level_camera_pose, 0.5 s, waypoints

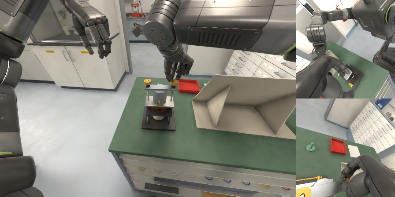R 88 229 367, -1 100 0, 67 0 74, 0, tips 22 42 120, 23 50 123, 5 61 125, -10 42 57, -21 41 51. L -167 117 362, 0 100 -1, -86 1 50, 42, tips 15 -18 124, 23 -75 125, 6 -75 125, -10 -40 66, -21 -39 59. Base. Head 18 37. Camera 463, -1 66 75, 100 2 0
R522557342499600500567500574000t500500500i500500500m500500500r500500500l500500500 L458529341500600499414501550042t500500500i500500500m500500500r500500500l500500500 B500500500 E500500

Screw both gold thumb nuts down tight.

R523557340500600500585500553000t495514495i498491497m500482494r500501499l500501499 L459529340500600500414500550042 B500500499
